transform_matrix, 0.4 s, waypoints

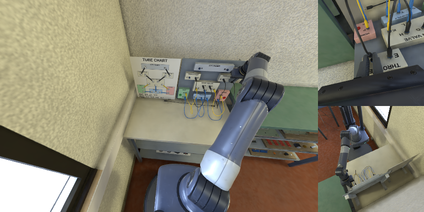R 716 -291 1032, 48 0 -88, -2 100 0, 11. Camera 19 161 1486, 66 7 -75, 11 -99 0
matrix: -0.878 -0.017 0.479 0.716 -0.018 1.000 0.004 -0.291 -0.479 -0.005 -0.878 1.032; gripper: 0.011

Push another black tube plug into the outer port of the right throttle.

matrix: -0.878 -0.018 0.479 0.728 -0.018 1.000 0.004 -0.291 -0.479 -0.005 -0.878 1.032; gripper: 0.000
